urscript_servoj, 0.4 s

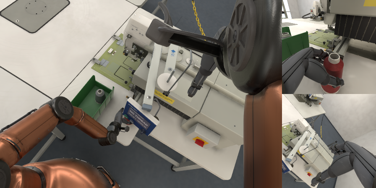R joints -16 1 18 80 -36 77 29, 411 -125 866, 0 0 -100, 100 0 0, 81, tips 13 -10 103, 18 89 104, 3 90 105, -11 90 102. L joints 26 116 24 72 -11 -66 16, 524 6 82, 59 -52 -61, -66 -75 0, 64, tips 13 -1 105, 18 -77 105, 3 -77 105, -10 -79 102. Torso joints 525. Camera 188 -84 1121, 43 9 -90, 49 -86 15
servoj([-0.2864, 0.0220, 0.3155, 1.3979, -0.6269, 1.3450, 0.5074]) # right
rq_move(0) # right
set_thumb([0.013, -0.010, 0.103]) # right
set_index([0.018, 0.089, 0.104]) # right
set_middle([0.003, 0.090, 0.105]) # right
set_ring([-0.011, 0.090, 0.102]) # right
servoj([0.4602, 2.0244, 0.4215, 1.2585, -0.2002, -1.1595, 0.2817]) # left
rq_move(52) # left
set_thumb([0.013, -0.001, 0.105]) # left
set_index([0.018, -0.077, 0.105]) # left
set_middle([0.003, -0.077, 0.105]) # left
set_ring([-0.010, -0.079, 0.102]) # left
set_torso([0.525])

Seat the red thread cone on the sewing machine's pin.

servoj([0.4597, 2.0252, 0.4216, 1.2572, -0.2005, -1.1588, 0.2821]) # left
rq_move(95) # left
set_thumb([0.013, -0.007, 0.105]) # left
set_index([0.017, -0.069, 0.105]) # left
set_middle([0.003, -0.069, 0.105]) # left
set_ring([-0.010, -0.073, 0.102]) # left
